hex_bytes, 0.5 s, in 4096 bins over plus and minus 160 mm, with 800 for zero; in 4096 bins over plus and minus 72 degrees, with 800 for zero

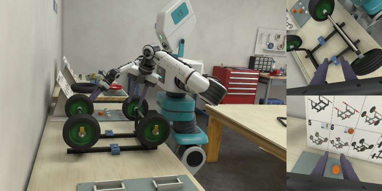R -341 443 1685, -61 74 -29, -38 5 92, 41. L -18 289 1136, -22 93 29, 93 29 -22, 41. Base. Camera 533, 2 22 98, 100 -8 0

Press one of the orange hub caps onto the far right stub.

6028D087080783D794AE8BB14DDB447EC8688B5AE8800800800
